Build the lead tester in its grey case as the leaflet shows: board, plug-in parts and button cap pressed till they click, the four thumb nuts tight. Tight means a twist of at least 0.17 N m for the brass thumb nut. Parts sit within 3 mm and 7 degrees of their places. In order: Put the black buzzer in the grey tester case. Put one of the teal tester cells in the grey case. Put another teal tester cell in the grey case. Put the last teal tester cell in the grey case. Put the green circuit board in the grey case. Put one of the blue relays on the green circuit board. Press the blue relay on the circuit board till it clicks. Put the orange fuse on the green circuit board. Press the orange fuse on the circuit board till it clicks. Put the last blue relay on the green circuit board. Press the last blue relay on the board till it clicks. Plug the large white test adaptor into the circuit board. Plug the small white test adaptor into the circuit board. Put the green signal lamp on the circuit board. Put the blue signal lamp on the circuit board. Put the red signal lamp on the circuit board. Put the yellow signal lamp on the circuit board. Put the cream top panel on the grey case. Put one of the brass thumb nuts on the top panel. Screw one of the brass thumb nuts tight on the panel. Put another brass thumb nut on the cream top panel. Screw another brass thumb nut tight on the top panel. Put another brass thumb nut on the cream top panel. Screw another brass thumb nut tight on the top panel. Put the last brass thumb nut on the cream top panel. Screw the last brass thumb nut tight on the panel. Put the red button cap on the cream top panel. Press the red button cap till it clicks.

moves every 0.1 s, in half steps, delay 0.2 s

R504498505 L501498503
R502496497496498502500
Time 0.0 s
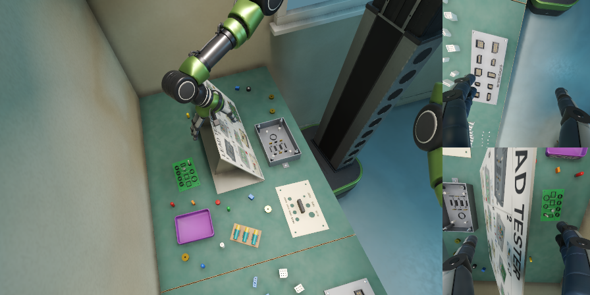C559 R478677377500600500408500462126t500425646i512574647m488574647e519596430 L611678247500600500592500538126t500575645i512426647m488426647e608618326

R499492486493498508500
R499484467485492517500
R500476449479488525500
R511464433470476536500
R525450422464464546500t500501500i500499500m500499500
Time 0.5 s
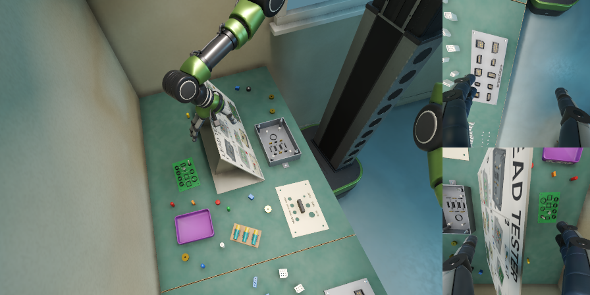C559 R477676373495600495409493460126t500425646i512574647m488574647e523601431 L611678247500600500592500538126t500575645i512426647m488426647e608618326

R544442428463448552500t500509500i500491500m500491500
R556438447466436554500t500512500i500488500m500488500
R563446483474426552500t500511500i500489500m500489500
R562460520484420551500t500510499i500490499m500490499
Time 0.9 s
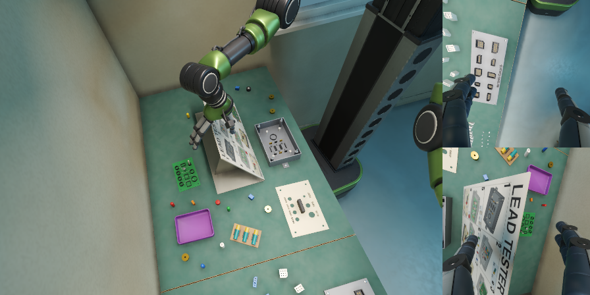C559 R481668360473592471426461445120t500431646i512568647m488568647e538615436 L611678247500600500592500538126t500575645i512426647m488426647e608618326

R555478560496418546500t500511500i500489500m500489500
R547498594508420542500t500511500i500489500m500489500
R535514615518430533500t500512500i500488500m500488500
R524526625523442525500t500511500i500489500m500489500
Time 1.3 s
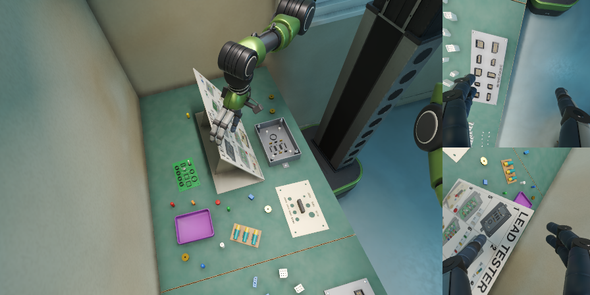C559 R491661362467579449472440425092t500445646i512554647m488554647e552629451 L611678247500600500592500538126t500575645i512426647m488426647e608618326

R515532625525454517500t500511500i500489500m500489500
R512538623528462512500t500511500i500488500m500488500
R508542621528468507500t500512500i500488500m500488500
R508544621528474504500t500512500i500488500m500488500
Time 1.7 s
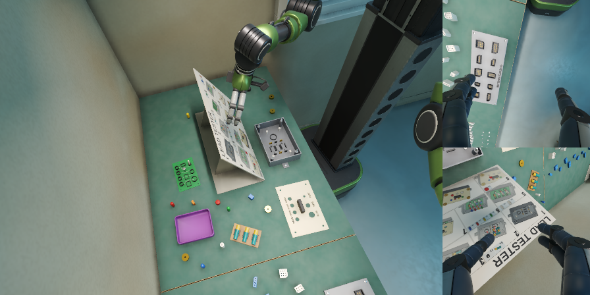C559 R495665383474582449509449415066t500458646i512541647m488541647e560636466 L611678247500600500592500538126t500575645i512426647m488426647e608618326

R506544621527480502500t500512500i500488500m500488500
R507546620526484499500t500502500i500498500m500498500
R508548618525488496500t500506498i500495499m500495499
R510552617525490494500t500505500i500495500m500495500
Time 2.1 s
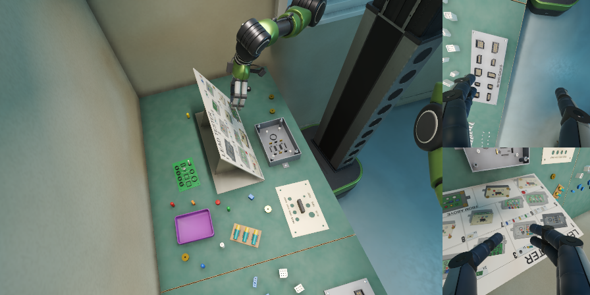C559 R496673404479589458524463410037t500472646i512527647m488527647e567638477 L611678247500600500592500538126t500575645i512426647m488426647e608618326

R511554615524494491500t500505499i500496499m500496499
R512556614524498491500t500508498i500494498m500494498
R513558612522504490500t500501500i500499500m500499500
R516562611520508489500t500505499i500496500m500496500
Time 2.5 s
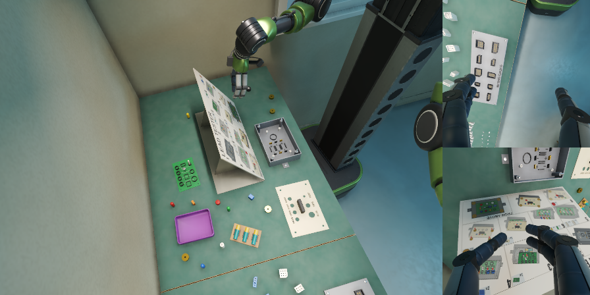C559 R498682424485594470528475407029t500477645i512523646m488523646e573639484 L611678247500600500592500538126t500575645i512426647m488426647e608618326

R520566609519512488500t500498501i500500501m500500501
R524568606519514488500t500503500i500498500m500498500
R527572601517518487500t500497501i500501500m500501500
R529576598516522488500
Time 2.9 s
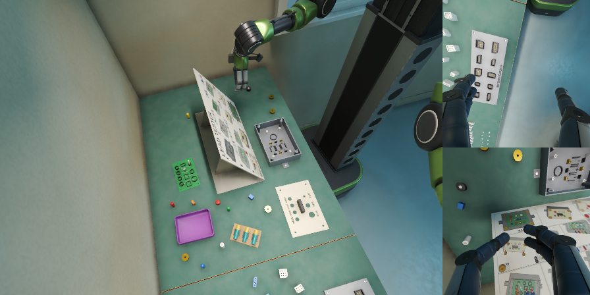C559 R501694443491598482522485404023t500480644i512520646m488520646e579639489 L611678247500600500592500538126t500575645i512426647m488426647e608618326

R532580595513526489500i500501501m500501501
R534582592515530490500
R535576583512532491500
R533568570510530494500
